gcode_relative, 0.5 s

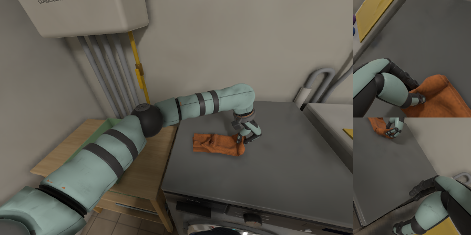R 471 -392 981, 0 0 -100, 82 57 0, 57, tips 13 4 105, 18 74 105, 3 74 105. L 584 -37 885, -6 25 -97, -23 94 26, 6, tips 13 -24 106, 18 -42 105, 4 -43 106. Base. Head 24 28. Camera 189 34 1304, 69 35 -63, 39 -92 -9

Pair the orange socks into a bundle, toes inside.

T1 G91 G1 X0.0 Y0.3 Z0.1 A0.0 B0.0 C0.0 S57.2
T2 G91 G1 X-4.2 Y21.1 Z33.6 A-5.8 B-1.5 C0.1 S0.0
T2 M100 (thumb) 1.3 -6.1 -3.2
T2 M100 (index) -0.5 3.0 -1.4
T2 M100 (middle) 0.2 3.0 -1.0
